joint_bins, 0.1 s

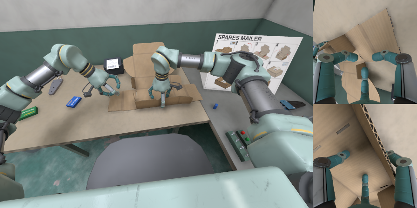R joints 88 23 -91 96 -125 108 96, 491 -75 17, -4 0 -100, -53 85 2, 81, tips 0 -49 146, 40 24 147, -42 26 146. L joints 73 45 -64 97 -111 97 113, 518 157 72, 2 -50 -87, -4 87 -50, 36, tips 0 27 133, 22 -13 132, -22 -13 132. Torso joints 254. Base. Head -6 52. Camera 97 -7 482, 61 -7 -79, -11 -99 0

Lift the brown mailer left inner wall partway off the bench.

128 128 128 128 128 128 128 119 128 128 128 128 128 128 128 128 128 131 130 125 128 126 132 126 65 128 128 128 128 128 128 128 128 128 128 128 128 128 128 128
